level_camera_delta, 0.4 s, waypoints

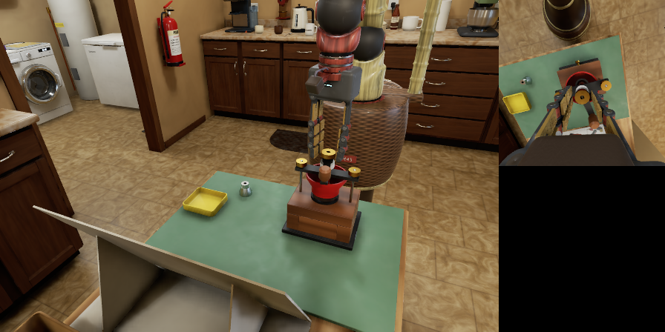R 157 335 625, 0 100 0, 80 0 -59, 41. Camera 1399, -3 51 86, 100 5 0

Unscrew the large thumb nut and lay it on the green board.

R500500499500547500499
